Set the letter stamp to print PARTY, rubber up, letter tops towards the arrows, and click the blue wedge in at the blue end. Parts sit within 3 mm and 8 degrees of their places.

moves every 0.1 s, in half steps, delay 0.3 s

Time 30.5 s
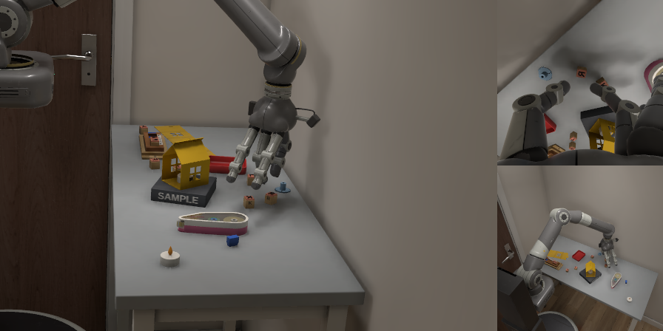C519 R521638640499600501451500413036t500469676i530625657m500529677r470624657e446517681

R501504502
hold
hold
hold
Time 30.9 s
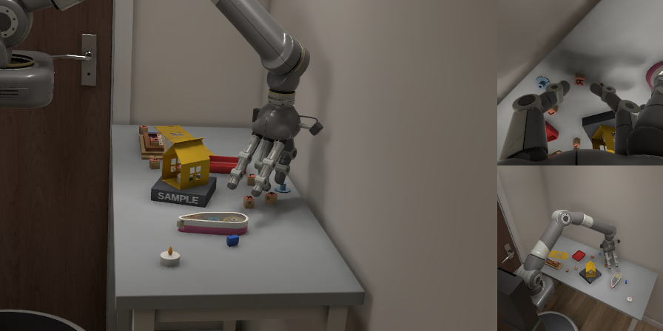C519 R523641639500600500448500415036t500469676i530625657m500529677r470624657e448521680

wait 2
R498510501t500501500
R498520501t500504499i500497503m500495499r500497503
R498526501t500504500i500501500m500496500r500501500
R500524500500502500500m500497501
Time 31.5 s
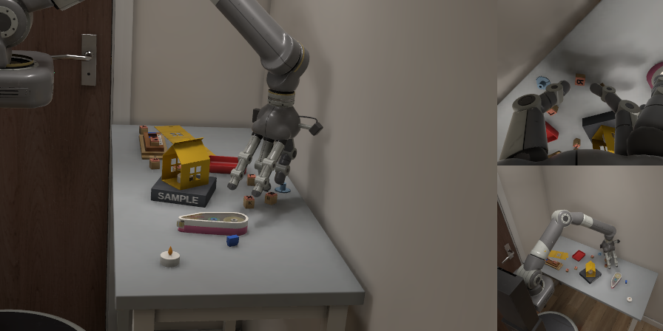C519 R523641639500600500448500415036t500469676i530625657m500529677r470624657e448521680

R498518501t500501500i500500499m500500501r500501499
R500512500500500500500t500504499i500497502m500494499r500497502
R500506500t500504500i500501499m500495500r500501499
R500502500i500504496
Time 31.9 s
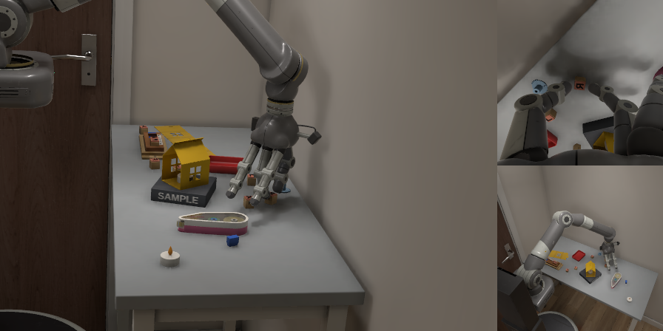C519 R523646639500600500447500415029t500473676i530624657m500525678r470624658e450524680

Rt500503501m500497501
R500500500t500504500m500496500
Rt500504500m500495500
Rt500502499m500496498
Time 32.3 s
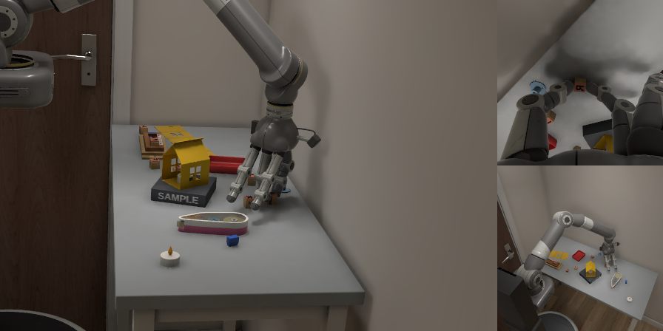C519 R522648639500600500447500415022t500476675i530620661m500521678r470621660e450525680

R500498500t500504498i500502498m500491496r500499500
R500482500t500507497i500497502m500487495r500495504
R498462505t500508497i500494505r500492506
R491444533500502500500i500494504r500493505
R482438563501506502500i500496503r500496503
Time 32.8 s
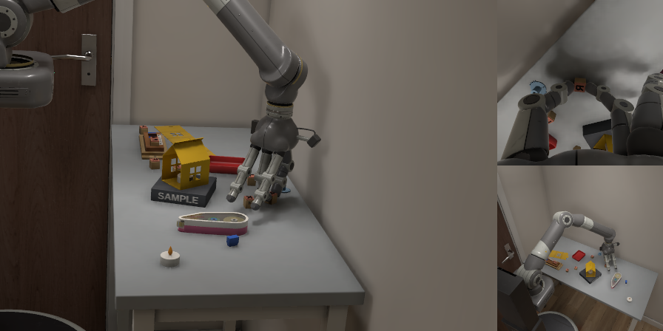C519 R522647639500600500447500415018t500477676i530619662m500519678r470620661e450525680

R476446588501510502500i500497502r500499501
R472460603501512502500i500495503
R465470608501512502500i500497502
R457474609501514502500i500497502
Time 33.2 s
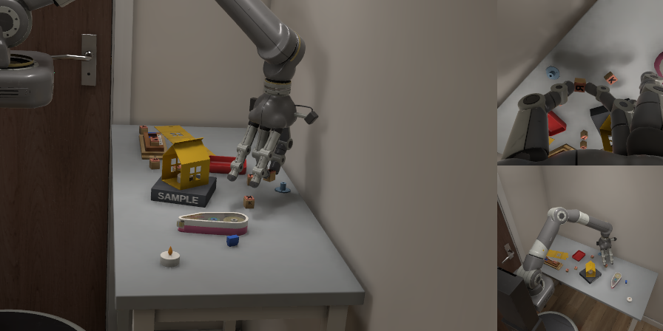C519 R520635648500600501445501417017t500478675i530611668m500518678r470607671e445517685

R447480605499516503500i500496502r500499500
R435486600499518503500i500498501
R421496588501520502500i500498501
R412502577500522500500i500497501r500495503
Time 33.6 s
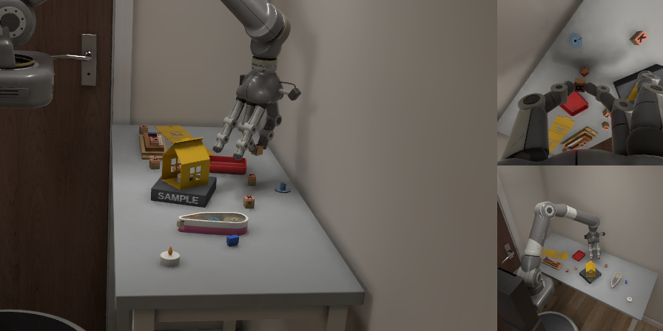C519 R512628672500600501436501423017t500478675i530607671m500518678r470609670e434508698

R406506569498524501500r500493504
R403510568498526501500i500496502
R402512564500526500500i500495502
R399510563501526502500i500495502r500497501
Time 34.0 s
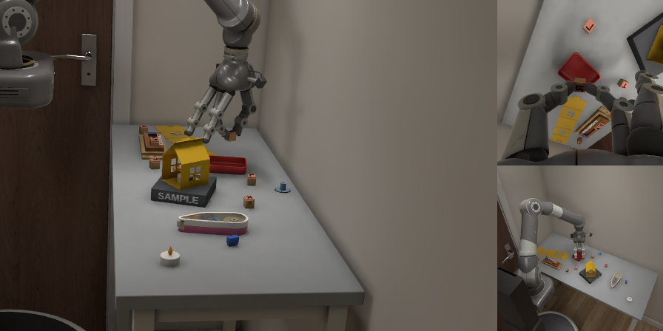C519 R493628691500600501424501435017t500478675i530602673m500518678r470605672e419500710

R398512561499528503500
R400512561499528503500i500497501r500497501
R404512559501528502500r500496501
R410514554500526500500
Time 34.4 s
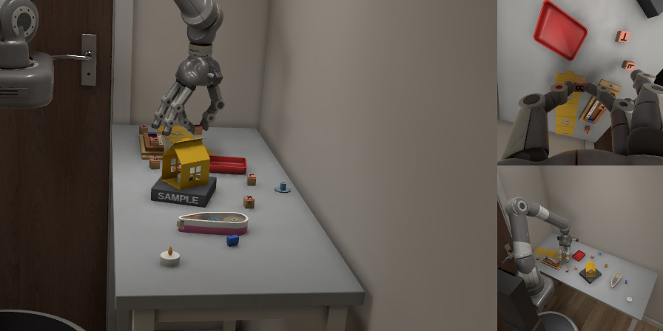C519 R471630706501600501412501452017t500478675i530596675m500518678r470599675e402494718

R426520545498522501500
R443524534499516503500
R469524518501508502500
R487520506
